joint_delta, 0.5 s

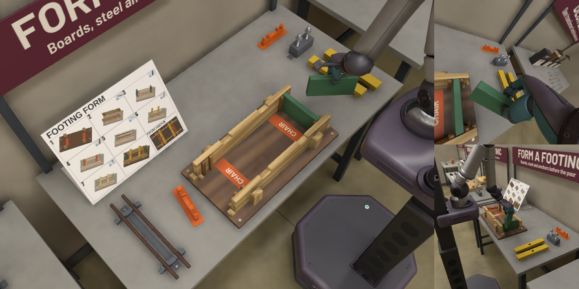R joints 28 35 37 142 67 -50 -28, 374 -44 1039, -1 -2 -100, 72 -70 0, 13, tips 14 33 124, 23 61 125, 7 61 125, -10 43 56, -22 42 51. Torso joints 870. Base. Camera -44 867 2154, 38 -35 -85, -69 -72 -1

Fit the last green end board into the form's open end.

R432518546507407507438487t503531486i498484494m498485492r500500500l500500500 B500500500
